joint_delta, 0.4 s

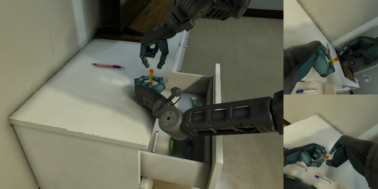R joints 8 12 -63 113 -20 -90 61, 349 41 552, -1 -1 -100, 100 1 -1, 12, tips 15 27 125, 15 66 125, 6 44 74, -10 40 66. L joints -19 11 -14 82 127 -47 -35, 355 39 502, 1 -100 6, -100 0 9, 1, tips 18 -33 107, 19 -56 108, 7 -44 67, -10 -41 60. Torso joints 122. Camera 229 710 918, 19 -79 -58, -97 -23 0

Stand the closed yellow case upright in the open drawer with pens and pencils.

R497501501472498530510501t500500500i500500500m500500500r500500500 L500499500499501499499499t500497498i501503499m500500500r500500500
